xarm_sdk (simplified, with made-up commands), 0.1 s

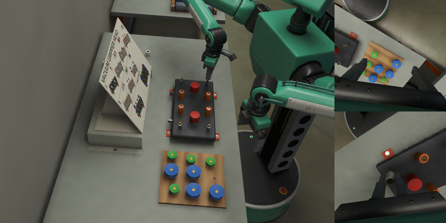R 355 -106 109, 0 0 -100, 61 79 0, 23. L 425 381 264, 0 0 -100, 0 100 0, 110. Base. Camera 945 1016 1151, -23 -65 -72, -96 28 5
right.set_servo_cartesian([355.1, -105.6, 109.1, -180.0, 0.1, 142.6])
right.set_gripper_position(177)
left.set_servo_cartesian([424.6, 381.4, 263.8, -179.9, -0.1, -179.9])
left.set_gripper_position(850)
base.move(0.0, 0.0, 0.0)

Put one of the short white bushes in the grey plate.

right.set_servo_cartesian([356.2, -105.9, 107.4, -180.0, 0.1, 142.7])
right.set_gripper_position(108)
left.set_servo_cartesian([424.7, 381.5, 263.8, -180.0, 0.0, -179.9])
base.move(0.0, -0.1, 0.0)
